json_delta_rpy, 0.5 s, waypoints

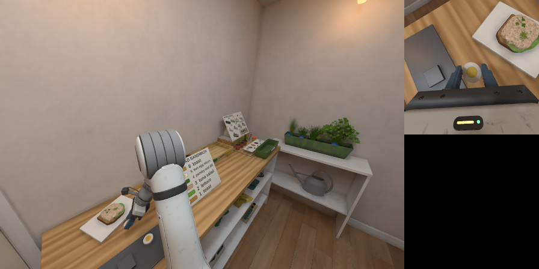R 540 -16 998, 27 52 -81, 88 -48 -2, 41. Base. Camera -14 81 1597, 63 -69 -35, -74 -67 0

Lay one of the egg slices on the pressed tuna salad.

{"arm": {"position": {"x": 163.3, "y": 39.1, "z": 10.7}, "rotation": {"roll": 1.0, "pitch": -1.1, "yaw": -7.5}, "grip": 0.35}, "base": {"forward": -0.2, "left": 0.0, "turn_left": 0.0}}
